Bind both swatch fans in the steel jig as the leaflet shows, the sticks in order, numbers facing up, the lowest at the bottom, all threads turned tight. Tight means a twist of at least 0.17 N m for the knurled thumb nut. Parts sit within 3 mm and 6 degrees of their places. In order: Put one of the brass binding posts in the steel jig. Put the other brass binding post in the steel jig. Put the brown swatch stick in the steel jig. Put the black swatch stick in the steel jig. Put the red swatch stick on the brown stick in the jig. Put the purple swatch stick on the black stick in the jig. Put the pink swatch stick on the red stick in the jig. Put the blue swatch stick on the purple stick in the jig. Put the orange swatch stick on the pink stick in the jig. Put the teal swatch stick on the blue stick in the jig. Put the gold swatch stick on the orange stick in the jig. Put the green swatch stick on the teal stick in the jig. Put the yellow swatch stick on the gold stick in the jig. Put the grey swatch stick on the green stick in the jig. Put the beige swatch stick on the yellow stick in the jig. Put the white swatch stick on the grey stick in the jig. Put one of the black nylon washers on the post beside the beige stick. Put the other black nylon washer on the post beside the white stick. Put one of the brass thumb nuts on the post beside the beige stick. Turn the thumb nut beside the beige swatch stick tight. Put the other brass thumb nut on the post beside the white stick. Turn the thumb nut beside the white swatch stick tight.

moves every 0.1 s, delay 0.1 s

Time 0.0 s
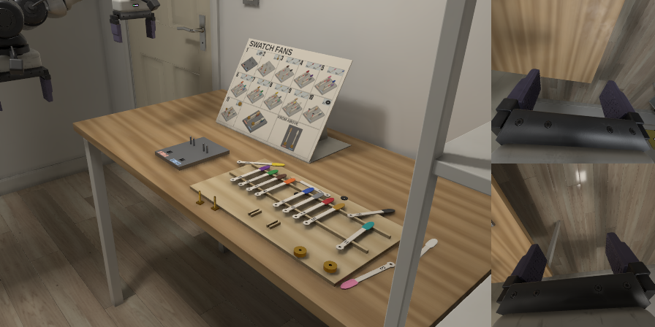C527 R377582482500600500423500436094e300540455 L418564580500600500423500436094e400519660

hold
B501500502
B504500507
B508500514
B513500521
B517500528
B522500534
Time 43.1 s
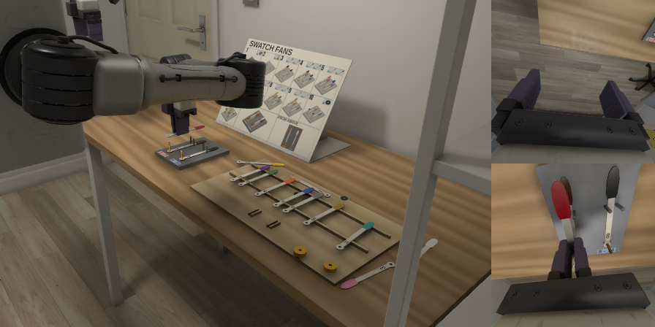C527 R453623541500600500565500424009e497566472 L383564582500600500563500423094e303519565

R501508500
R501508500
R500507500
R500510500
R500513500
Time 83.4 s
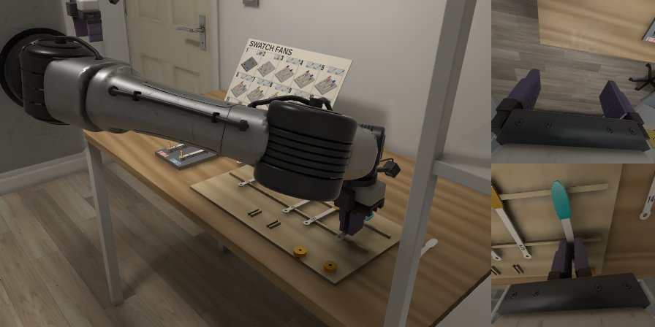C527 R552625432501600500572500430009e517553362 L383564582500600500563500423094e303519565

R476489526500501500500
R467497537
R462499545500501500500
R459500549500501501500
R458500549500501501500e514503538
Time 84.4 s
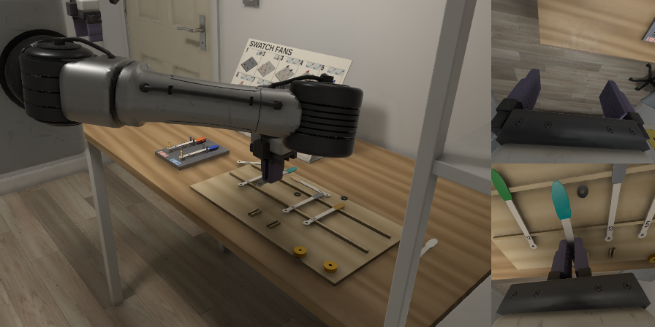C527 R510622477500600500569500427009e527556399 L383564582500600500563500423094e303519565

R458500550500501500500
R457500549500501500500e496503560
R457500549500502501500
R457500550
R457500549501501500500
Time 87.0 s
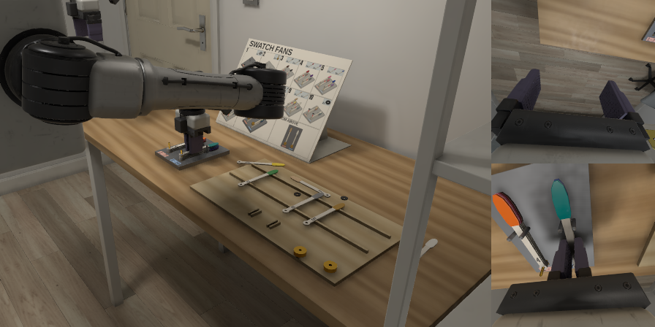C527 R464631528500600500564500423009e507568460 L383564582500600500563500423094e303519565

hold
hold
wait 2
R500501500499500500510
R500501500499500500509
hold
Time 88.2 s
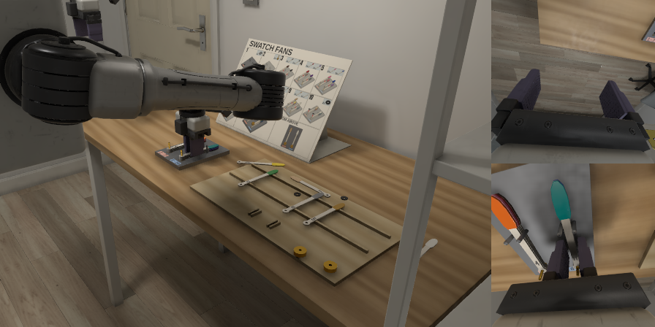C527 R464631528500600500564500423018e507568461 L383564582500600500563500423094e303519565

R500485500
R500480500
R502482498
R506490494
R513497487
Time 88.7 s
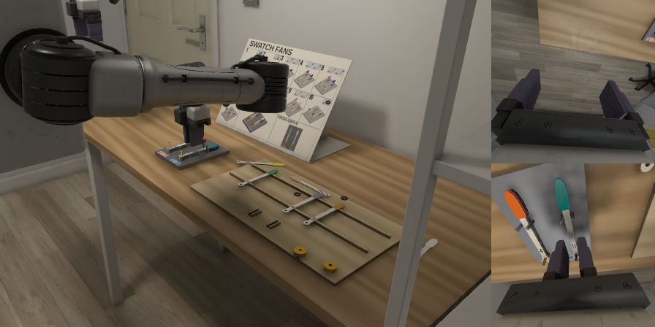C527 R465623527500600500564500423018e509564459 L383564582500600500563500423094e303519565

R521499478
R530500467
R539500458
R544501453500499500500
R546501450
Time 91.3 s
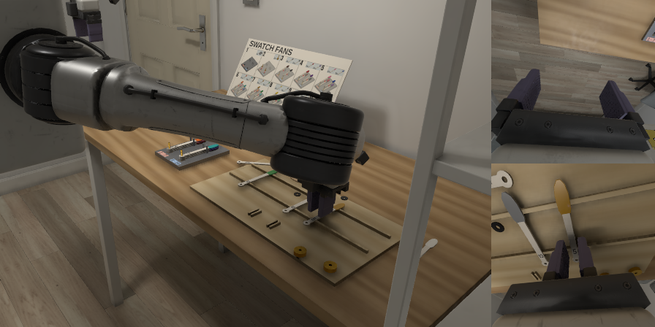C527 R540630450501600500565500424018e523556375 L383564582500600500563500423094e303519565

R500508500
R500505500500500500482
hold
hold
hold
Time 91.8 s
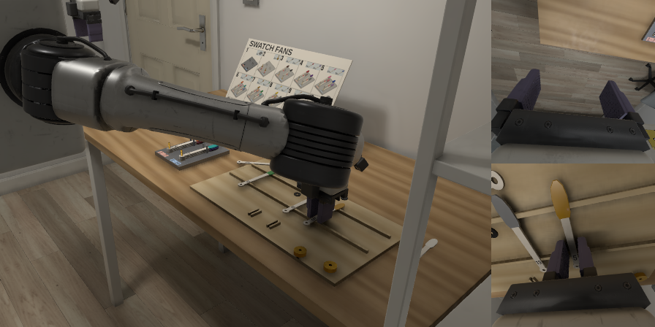C527 R540633450500600500565500424016e523558376 L383564582500600500563500423094e303519565

hold
hold
R500499500
R500494500
R499487501
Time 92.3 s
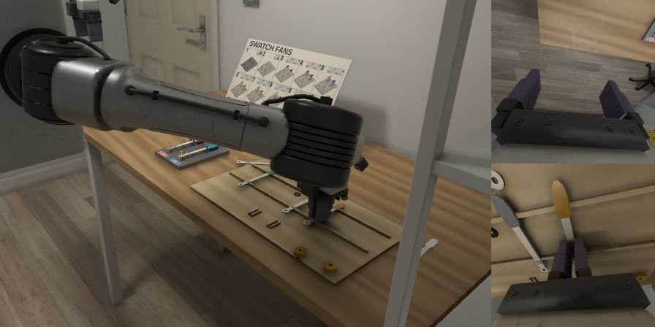C527 R540632450500600500565500424009e523557375 L383564582500600500563500423094e303519565

R496478504
R492473509
R483479519
R475489528
R465496539e510499534
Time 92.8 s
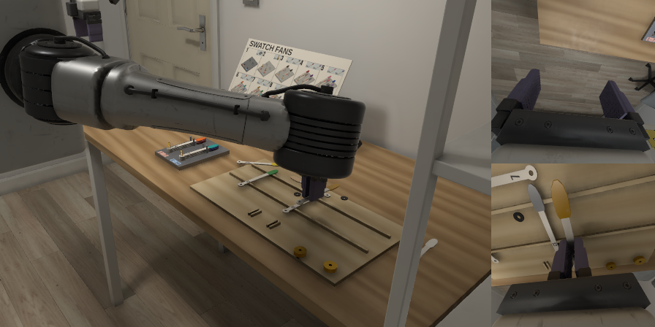C527 R535622455500600500565500424009e523554376 L383564582500600500563500423094e303519565

R458499546
R455500550
R453500551
R453500551
R453500551
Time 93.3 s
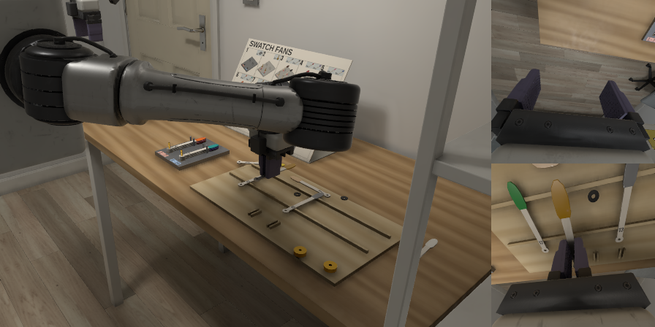C527 R509622482501600500565499424009e527557405 L383564582500600500563500423094e303519565

R453500552e496505561
R453500552e491505563
R453500551e486505563
R453500551500499501500
R453500551
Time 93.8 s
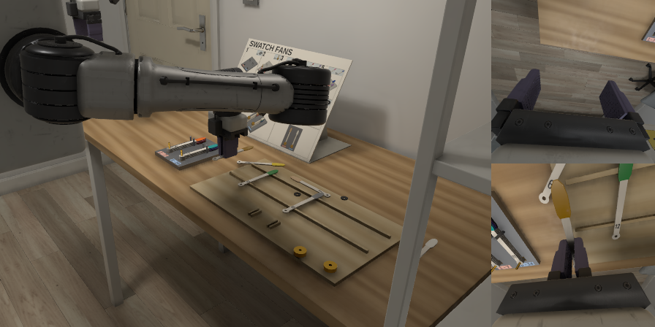C527 R484622509500600499565500424009e521560438 L383564582500600500563500423094e303519565

R454500551
R455500550
R456500548
R462499541
R470499533
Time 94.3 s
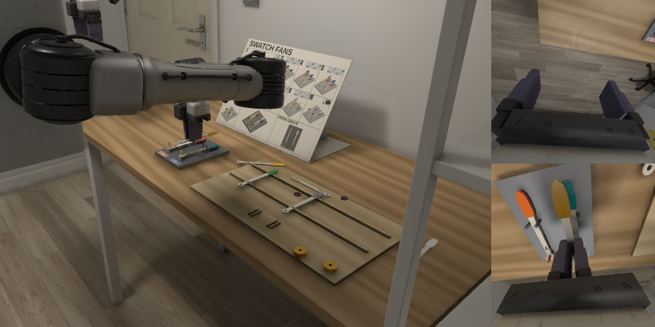C527 R460622534500600499565500424009e503563466 L383564582500600500563500423094e303519565

R481500522
R489501513
R495500506
hold
hold
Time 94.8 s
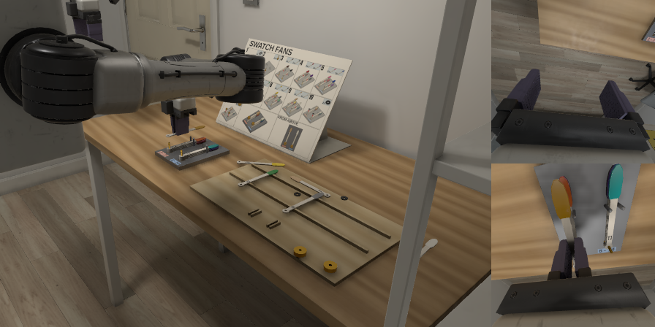C527 R453622541500600500565500424009e497563473 L383564582500600500563500423094e303519565

hold
hold
R500504499
R501508499
R501510499500501499500
R500509500
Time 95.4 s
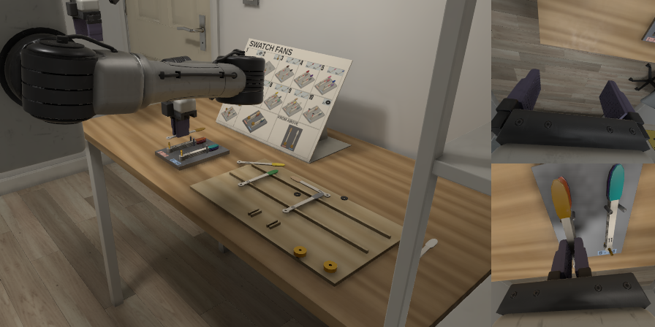C527 R454624540500600500565500424009e497565472 L383564582500600500563500423094e303519565

R499508500501500500500
R500507500
R500507500
R500508500
R500509500
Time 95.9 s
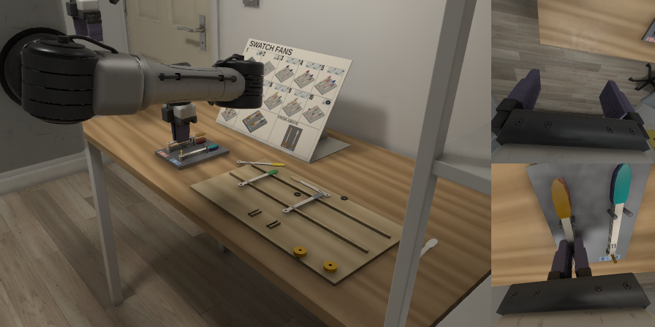C527 R453628540500600501565500424009e496567472 L383564582500600500563500423094e303519565

R500509500
R500506500
hold
hold
R500501500500500500510
R500501500500500500509
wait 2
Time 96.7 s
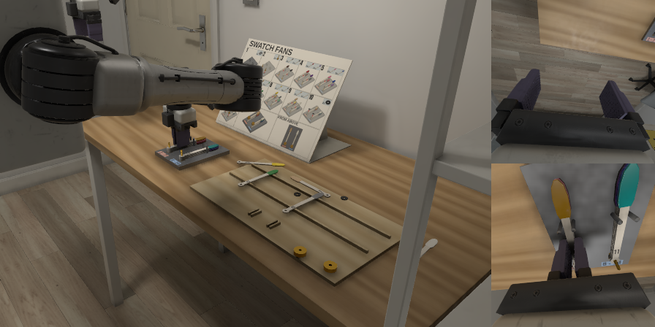C527 R453631540500600501565500424009e496568472 L383564582500600500563500423094e303519565

hold
hold
R500496500
R500491500
R500485500
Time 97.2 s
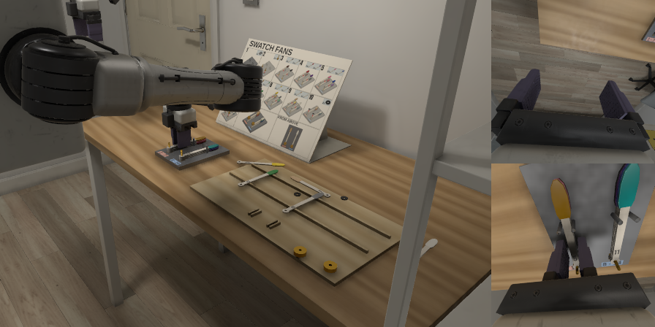C527 R453630540500600501565500424018e496567472 L383564582500600500563500423094e303519565

R500482500
R502484498
R506491495
R512497488
R520500481
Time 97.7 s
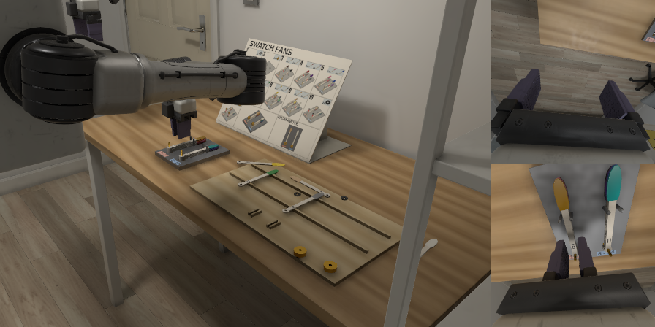C527 R455623539500600501565500424018e500564470 L383564582500600500563500423094e303519565

R528500472
R536500465499500500500
R541500460
R543501457
R543501457
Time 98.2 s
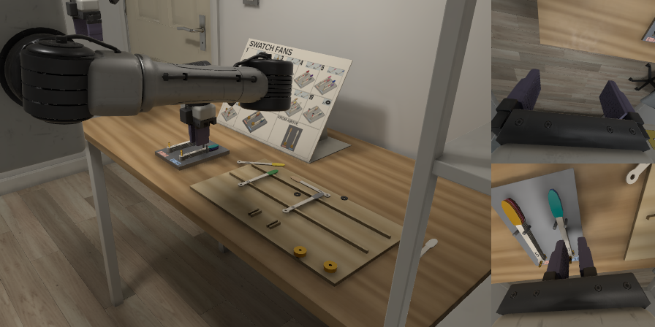C527 R473623522500600500565500424018e515562450 L383564582500600500563500423094e303519565

R543500457
R542500457
R541500458
R538503462
R532508469
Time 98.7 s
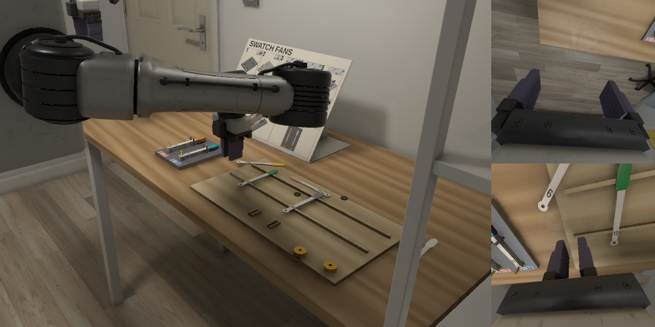C527 R496623500500600500565500424018e525560424 L383564582500600500563500423094e303519565

R523512477
R514513486
R508511492
hold
hold
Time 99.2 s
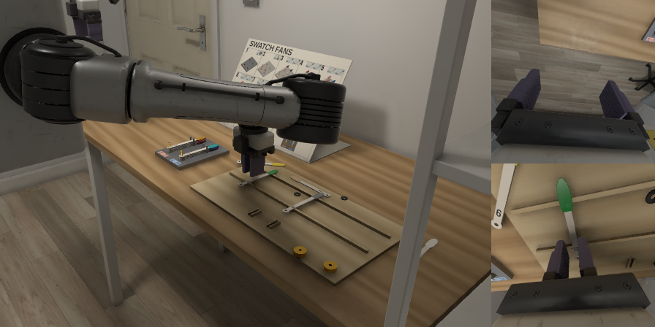C527 R505629491500600500565500424018e526561415 L383564582500600500563500423094e303519565

hold
hold
R500502501
R500505501500500501500
R500508500
R500510500
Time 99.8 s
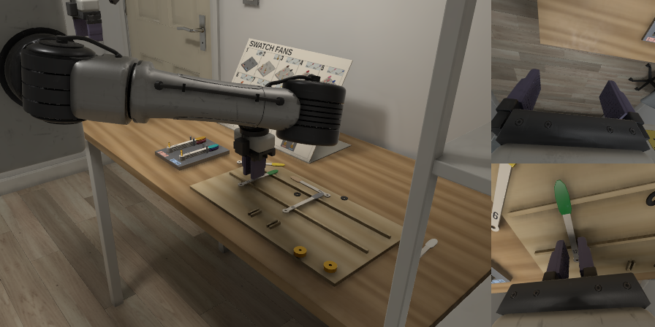C527 R505630492499600500565500424018e526562416 L383564582500600500563500423094e303519565

R500508500
R500505500500500500482
hold
hold
hold
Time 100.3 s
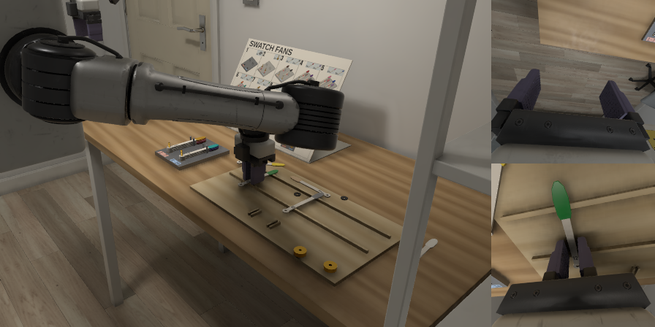C527 R505633492499600500565500424016e526564416 L383564582500600500563500423094e303519565

hold
hold
R500499500
R500494500
R499486501
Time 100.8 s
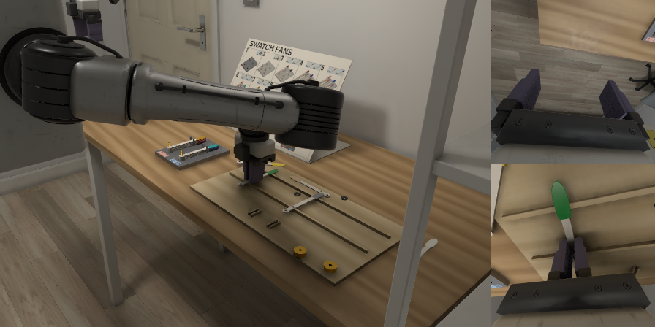C527 R505632492499600500565500424009e526563416 L383564582500600500563500423094e303519565

R496478504
R490474509
R480479518
R470488528500501500500e496494533
R460496538
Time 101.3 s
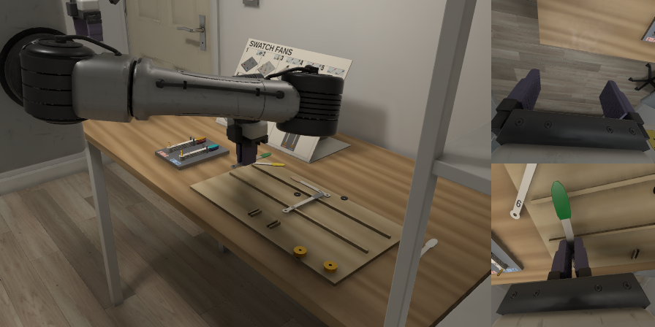C527 R497622499499600500564500423009e525559424 L383564582500600500563500423094e303519565

R453499545
R449500547
R449501546
R456500540
R466500533501501499500
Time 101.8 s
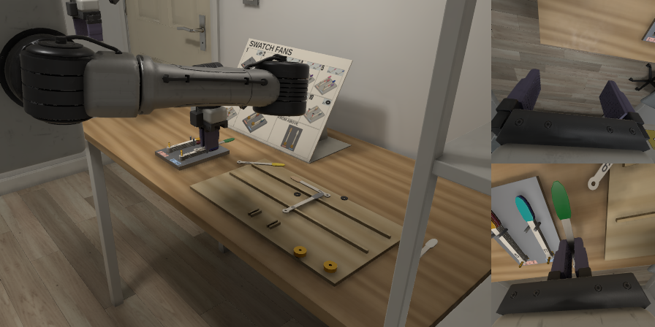C527 R471622521500600500564500423009e513562453 L383564582500600500563500423094e303519565

R477500522
R486500513
R494500506
hold
hold
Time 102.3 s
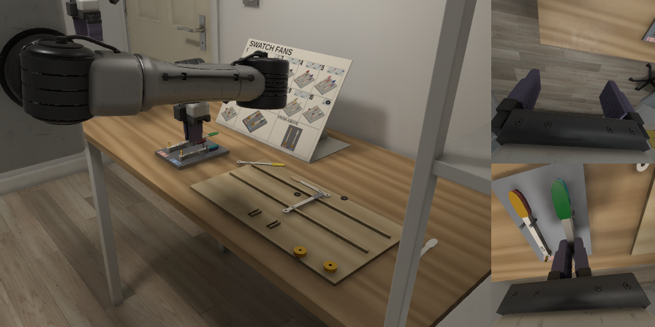C527 R464622528500600500563500423009e508562460 L383564582500600500563500423094e303519565

hold
R500503500
R500507500500499501500
R500509500
R500509500
R500508501
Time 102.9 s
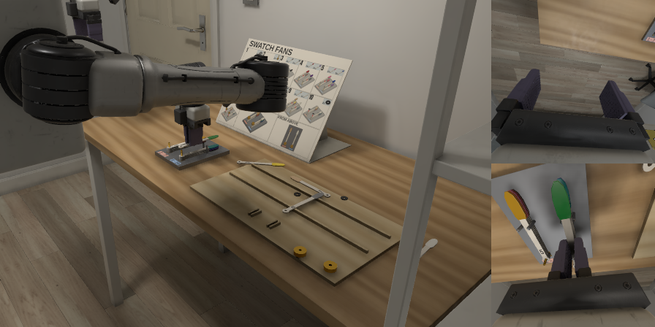C527 R464625528499600500564501423009e508564460 L383564582500600500563500423094e303519565

R500507500
R500507500
R500508500
R500510500
R500509500
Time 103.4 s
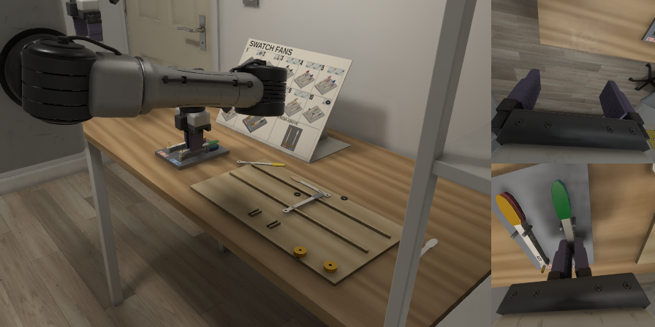C527 R464629528499600500564501423009e507567460 L383564582500600500563500423094e303519565

R500505500
hold
hold
R500501500500500500510
R500501500500500500509
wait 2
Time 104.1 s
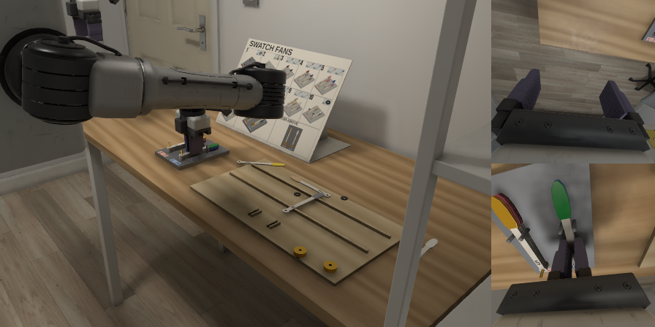C527 R464631528499600500564501423009e507568460 L383564582500600500563500423094e303519565

R500500500
hold
R500496500
R500491500
R501486500
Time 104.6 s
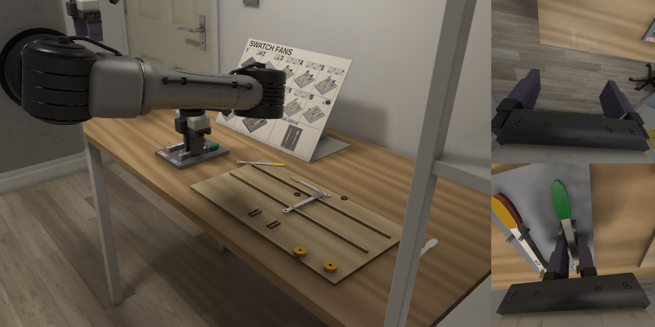C527 R464630528499600500564501423018e507567460 L383564582500600500563500423094e303519565

R501482500
R502484499500501500500
R506491498500504500500
R515498497499509500500
R525500494499514500500
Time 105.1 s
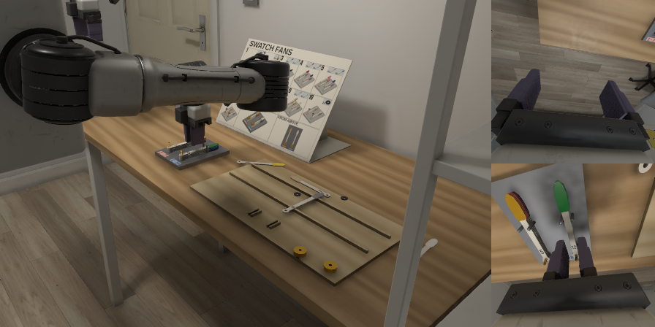C527 R466623528499600500561501421018e509563459 L383564582500600500563500423094e303519565

R537500492500520500500
R546500489500526500500
R552501488500529500500
R553501487500530500500
R549505489500528500500
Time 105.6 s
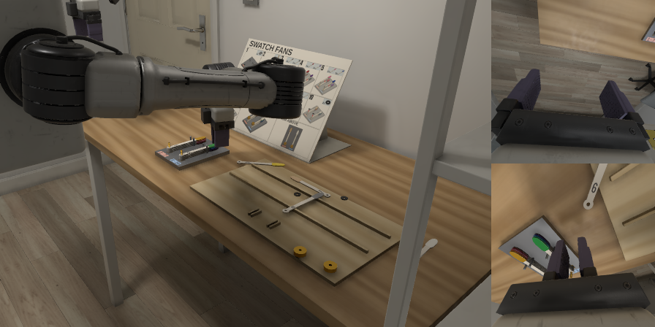C527 R488623523499600500522500402018e517563446 L383564582500600500563500423094e303519565

R541512491500524500500
R530517493500517500500
R519517495500511499500
R510512497500506499500
R504505499
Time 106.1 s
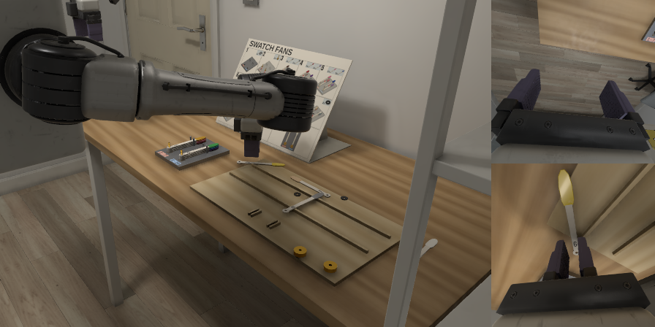C527 R505630520500600500488500401018e519567441 L383564582500600500563500423094e303519565

hold
hold
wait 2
R500500501
R501502502
R502504504
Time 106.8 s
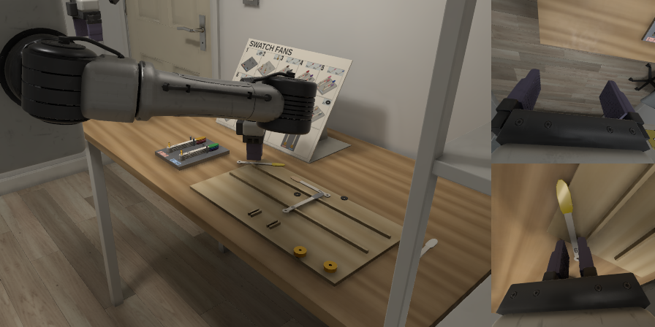C527 R506631520500600500488500401018e518567441 L383564582500600500563500423094e303519565

R503507505
R503509505
R501508503
R500506501
hold
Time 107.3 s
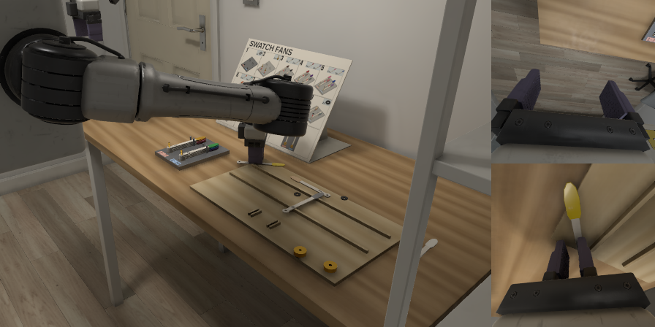C527 R507634522500600500488500401018e517569443 L383564582500600500563500423094e303519565

hold
R501501502
R501501504
R501501505
R500501504
R500501503
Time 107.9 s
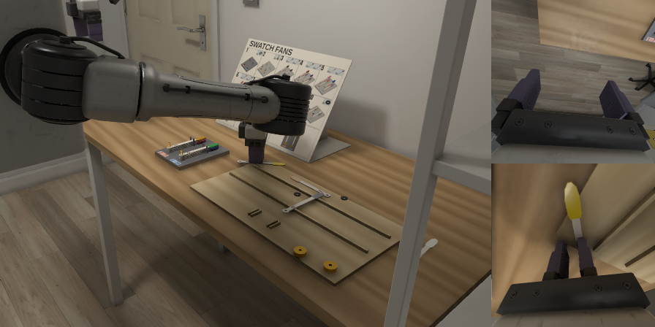C527 R507634523500600500487500401018e517569444 L383564582500600500563500423094e303519565

hold
R500497500
R499493500500500500497
R499490498
R497491496
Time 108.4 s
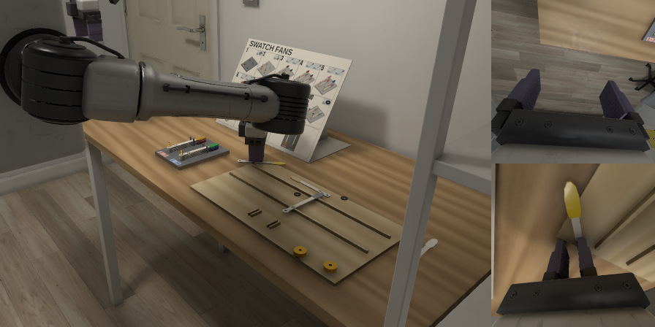C527 R507633524500600500488500401018e517568444 L383564582500600500563500423094e303519565

R497494494
R497498494
hold
hold
hold
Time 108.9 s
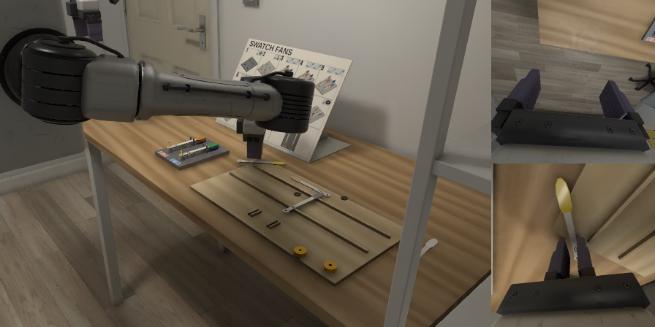C527 R506630521500600500488500401015e518567442 L383564582500600500563500423094e303519565

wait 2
R500502499
R500505499
R500509499
R499510499
R499508500
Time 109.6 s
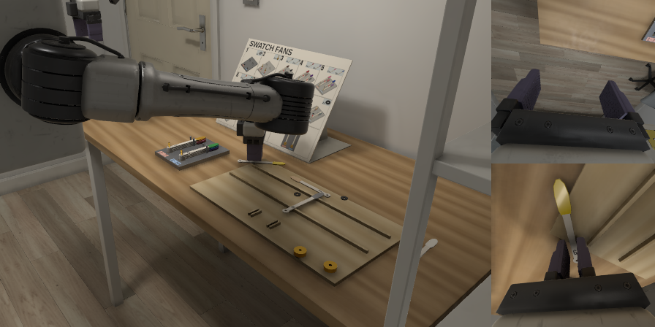C527 R506633521500600500488500401015e517569442 L383564582500600500563500423094e303519565

R500505500500501500485
hold
hold
hold
hold
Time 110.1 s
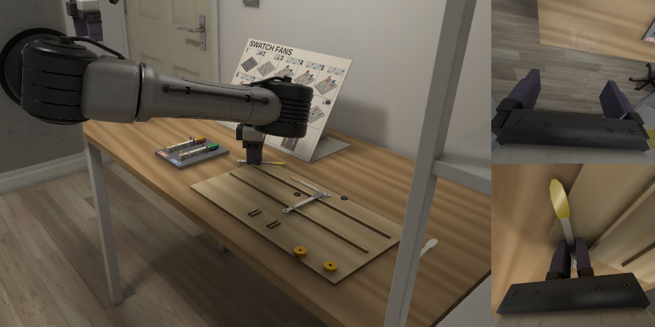C527 R506635521500600500487500401009e517569442 L383564582500600500563500423094e303519565

hold
R500499500
R500493500
R500486501500499500500
R496476502500497500500
R490470504500495500500
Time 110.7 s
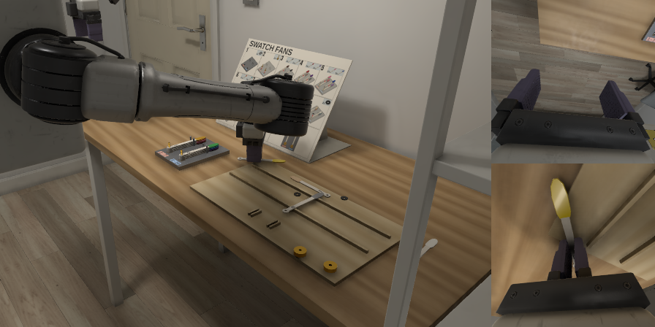C527 R506631521500600500488500401009e518566442 L383564582500600500563500423094e303519565

R480474508500491500500
R470484512500487500500
R459494516500481500500
R452498520500477500500
R447500522500475500500
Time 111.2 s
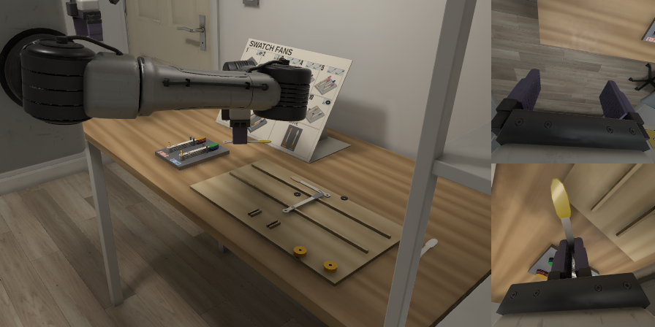C527 R491622526500600500512500401009e514563451 L383564582500600500563500423094e303519565

R446500522500475501500
R447500521500475501500
R449500520500476500500
R456500517500480500500
R465500514500484500500
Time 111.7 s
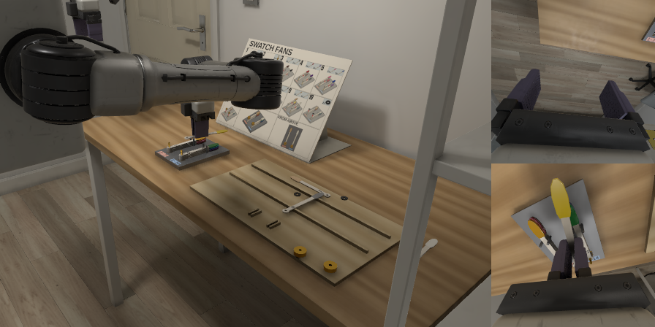C527 R463622537500600500554500416009e502563468 L383564582500600500563500423094e303519565

R476500509500489500500
R486500505500493500500
R494500502
R498500501
hold
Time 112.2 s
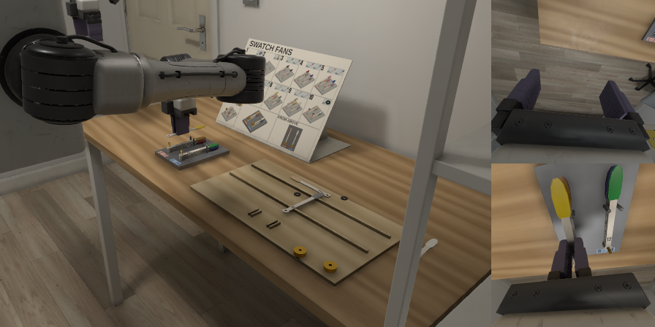C527 R453622540500600500566500425009e497563473 L383564582500600500563500423094e303519565

hold
R500504500
R500508500501501500500
R499510500
R500509499
R500507500
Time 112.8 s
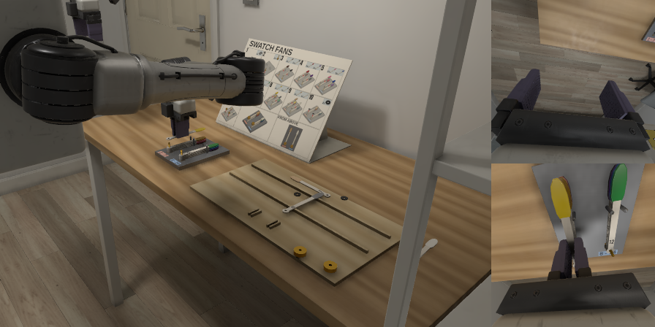C527 R453625540500600501565501424009e497565472 L383564582500600500563500423094e303519565

R500506500
R500507500
R500508500
R500507500
R500507500
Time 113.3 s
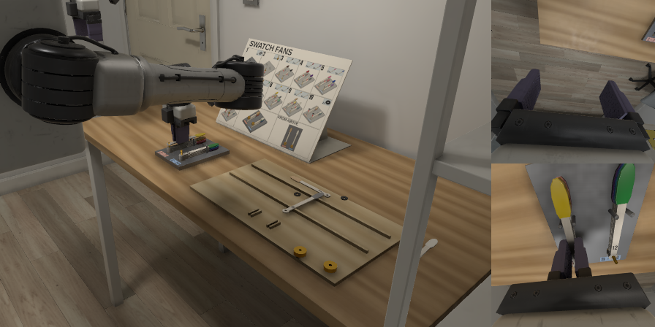C527 R453629540500600501565501424009e496567472 L383564582500600500563500423094e303519565

hold
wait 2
R500501500500500500510
R500501500500500500509
hold
hold
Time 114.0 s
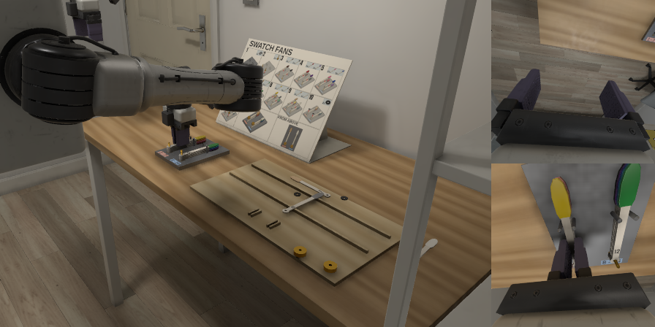C527 R453630540500600500565501424009e496568472 L383564582500600500563500423094e303519565

hold
hold
R500496500
R500491500
R500486500
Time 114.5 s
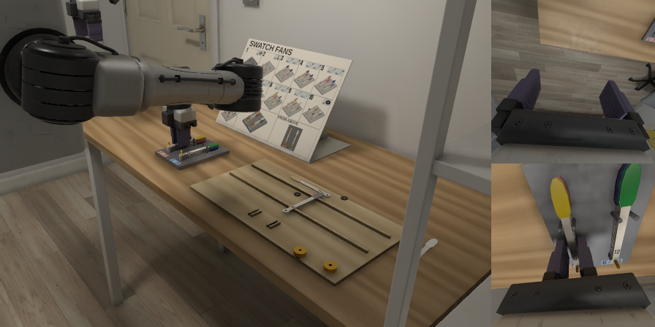C527 R453629540500600501565501424018e496567472 L383564582500600500563500423094e303519565

R500484500
R503486498
R506493494
R513498486
R521500477
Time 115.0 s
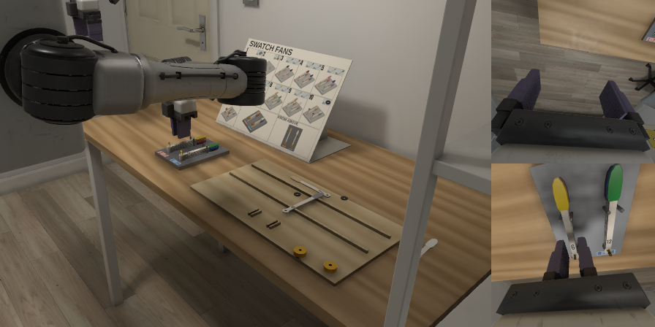C527 R455623539500600501565501424018e500564470 L383564582500600500563500423094e303519565

R531500468
R539500459
R544500453
R547500450499500500500
R547501449
